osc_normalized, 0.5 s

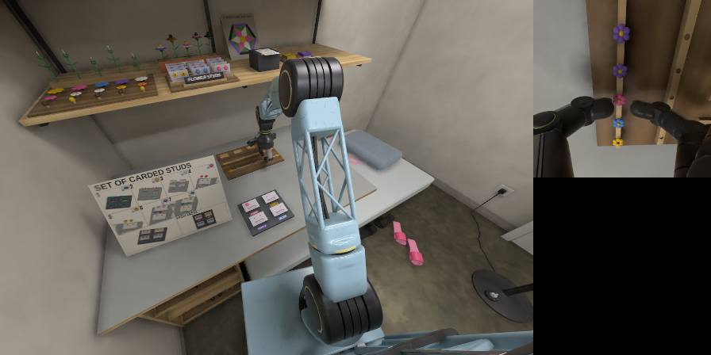R 812 24 818, 6 2 -100, 97 25 6, 19, tips 0 -22 158, 30 124 157, 0 20 160, -30 124 157. Base. Camera 19 186 1496, 67 -15 -72, -22 -98 0

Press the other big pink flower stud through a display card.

[-0.015, 0.001, -0.060, 0.000, 0.000, 0.000, 0.75, 0.000, 0.000, 0.000, 0.000, 0.000, 0.000, 0.000, 0.000, 0.000, 0.000, 0.000, 0.000, 0.000, 0.000, 0.000]
